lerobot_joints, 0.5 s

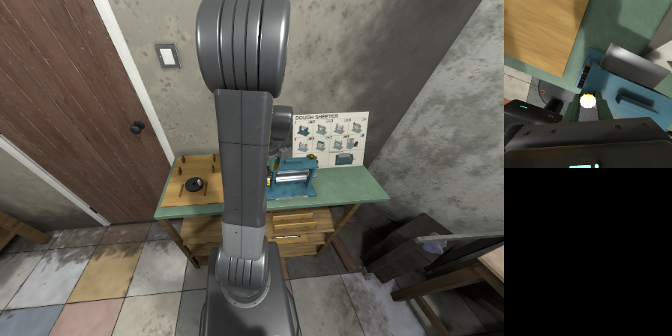R joints 14 21 101 0 59 138, 422 -153 187, 0 0 -100, 48 -88 0, 28. Torso joints 459. Base. Head -5 44. Camera -87 -8 684, 71 -7 -70, -9 -100 0
{"j1.pos": 13.5, "j2.pos": 20.6, "j3.pos": 100.5, "j4.pos": 0.2, "j5.pos": 58.8, "j6.pos": 137.6, "grip.pos": 25, "t1.pos": 459.4, "forward.pos": 0.0, "left.pos": 0.0, "turn_left.pos": 0.0, "pan.pos": -5.3, "tilt.pos": 44.4}

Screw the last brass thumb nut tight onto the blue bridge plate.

{"j1.pos": 13.4, "j2.pos": 20.4, "j3.pos": 100.5, "j4.pos": -0.3, "j5.pos": 59.0, "j6.pos": 162.2, "grip.pos": 39, "t1.pos": 459.7, "forward.pos": -0.1, "left.pos": 0.0, "turn_left.pos": 0.0, "pan.pos": -5.3, "tilt.pos": 44.4}
